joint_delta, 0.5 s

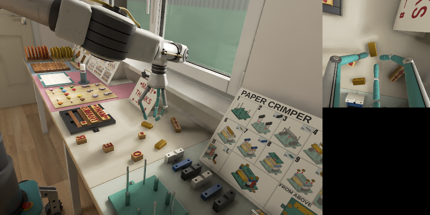R joints 69 38 -83 65 -102 79 -134, 615 -225 57, -2 1 -100, 95 -32 -2, 33, tips 0 -34 200, 15 9 200, -15 8 200. Torso joints 408. Base. Camera 140 -860 495, 56 70 -44, 80 -59 9

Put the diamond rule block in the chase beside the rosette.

R525371526150518475342499t500500500i500500500m500500500 B500500500
